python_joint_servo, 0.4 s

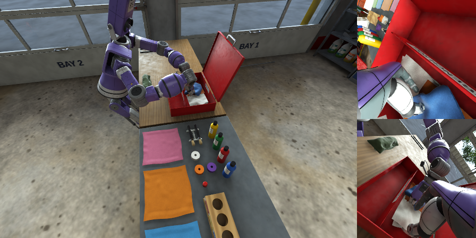R joints 80 73 -49 90 114 -81 -80, 472 -341 1063, 24 0 -97, 0 100 0, 21, tips 15 22 124, 15 72 126, 7 43 74, -10 40 66. L joints 95 -4 -92 62 70 -55 -37, 540 -162 906, 42 23 -88, 10 95 30, 14, tips 15 -27 124, 15 -67 126, 7 -44 74, -10 -40 66. Torso joints 475. Base. Camera 262 -1125 1734, 10 64 -76, 98 -18 -2
right.servo_j([1.398, 1.266, -0.854, 1.575, 1.991, -1.405, -1.404])
right.gripper.move(0.021)
right.move_thumb(0.015, 0.022, 0.124)
right.move_index(0.015, 0.072, 0.126)
right.move_middle(0.007, 0.043, 0.074)
right.move_ring(-0.010, 0.040, 0.066)
left.servo_j([1.659, -0.075, -1.605, 1.076, 1.218, -0.954, -0.648])
left.gripper.move(0.014)
left.move_thumb(0.015, -0.027, 0.124)
left.move_index(0.015, -0.067, 0.126)
left.move_middle(0.007, -0.044, 0.074)
left.move_ring(-0.010, -0.040, 0.066)
torso.move(0.475)
base.move(0.000, 0.000, 0.000)

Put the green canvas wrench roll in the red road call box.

right.move_index(0.015, 0.072, 0.125)
right.move_middle(0.006, 0.043, 0.073)
left.servo_j([1.665, -0.094, -1.602, 1.075, 1.207, -0.958, -0.628])
left.gripper.move(0.016)
left.move_thumb(0.015, -0.024, 0.124)
left.move_index(0.015, -0.069, 0.126)
